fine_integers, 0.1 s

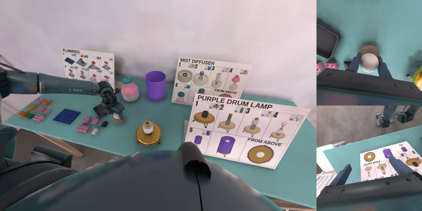R 273 -370 355, 0 0 -100, 0 100 0, 110. L 413 347 45, 0 0 -100, -21 -98 0, 44. Base. Head 14 49. Camera 105 19 574, 64 16 -75, 25 -97 0
27346,-37028,35520,2,-31414,-3,11000,41336,34662,4473,-31216,3351,-34,4420,0,0,0,2483,8493

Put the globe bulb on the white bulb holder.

27348,-37026,35520,6,-31412,-4,11000,41341,34661,4474,-31221,3355,-15,3742,-12,14,1,2479,8494
